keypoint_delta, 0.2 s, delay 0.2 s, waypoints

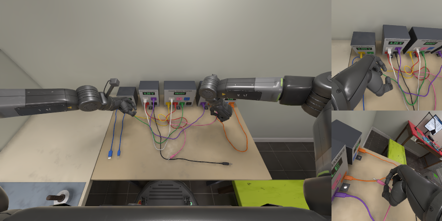R 269 511 356, -4 100 9, 96 6 -29, 0, tips 18 37 107, 21 52 108, 6 45 63, -10 43 56, -22 42 51. L -146 471 356, 66 74 -16, 16 -34 -92, 8, tips 18 -30 107, 18 -64 108, 7 -43 74, -10 -40 66, -21 -39 59. Base. Head 0 50. Camera 1383, 0 79 61, 100 0 0

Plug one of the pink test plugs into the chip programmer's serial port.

R490494512494501486495501496t501507497i500493496m500500500r500500500l500500500 L500499499500502502499502502t500501500i499499500m500500499r500500500l499500499 B500500500
